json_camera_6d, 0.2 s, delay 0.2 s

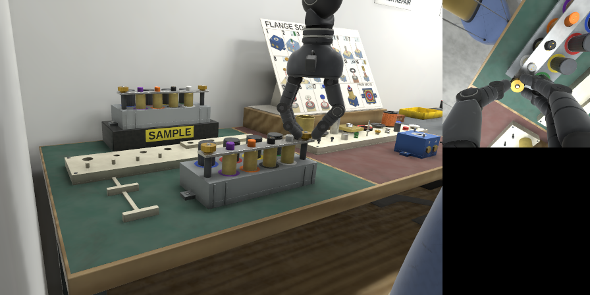R 187 -39 690, -3 96 28, -91 -15 39, 18, tips 0 -22 176, 15 16 177, -15 20 178. Base. Camera 268, 4 -96 -28
{"arm": {"position": [0.187, -0.039, 0.690], "rotation": [-0.421, 0.244, -0.874, -0.906, -0.150, 0.395], "gripper": 0.018, "thumb": [0.000, -0.022, 0.176], "index": [0.015, 0.016, 0.177], "middle": [-0.015, 0.020, 0.178]}, "base": [0.000, 0.000, 0.000]}

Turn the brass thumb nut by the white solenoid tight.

{"arm": {"position": [0.187, -0.042, 0.689], "rotation": [-0.425, 0.244, -0.872, -0.904, -0.151, 0.399], "gripper": 0.023, "thumb": [0.000, -0.023, 0.176], "index": [0.015, 0.022, 0.177], "middle": [-0.015, 0.023, 0.178]}, "base": [0.000, 0.000, 0.000]}
